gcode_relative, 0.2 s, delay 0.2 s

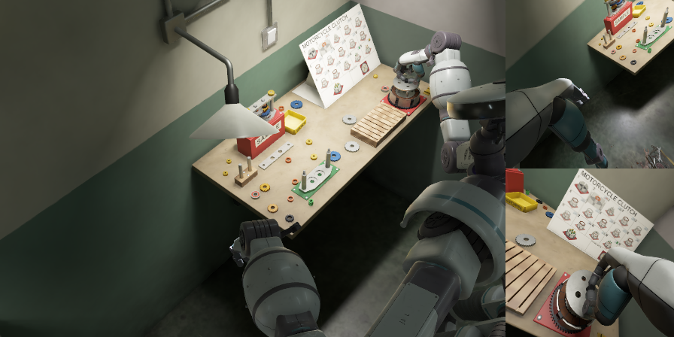R 656 -679 104, 0 0 -100, 100 -1 0, 2, tips 24 41 133, 27 72 135, 9 55 79. L 442 449 235, -25 4 -97, -95 17 25, 119, tips 22 14 152, 30 -130 154, 6 -130 154. Base. Camera -99 938 1428, 50 -46 -73, -73 -68 -6

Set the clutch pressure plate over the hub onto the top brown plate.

T1 G91 G1 X-0.4 Y-0.2 Z0.3 A0.0 B0.0 C0.0 S0.0
